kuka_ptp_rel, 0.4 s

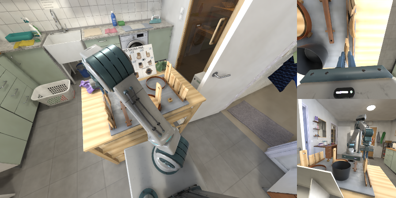R joints -42 33 -20 88 13 62 11, 545 268 1036, -1 1 -100, -15 99 1, 8. Torso joints 542. Base. Head -18 51. Camera -4 127 1548, 60 -20 -78, -31 -95 0

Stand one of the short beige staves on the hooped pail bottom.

PTP_REL {A1 6.70, A2 -6.87, A3 0.47, A4 2.92, A5 -2.92, A6 3.94, A7 -14.38}
GRIP(0.0)
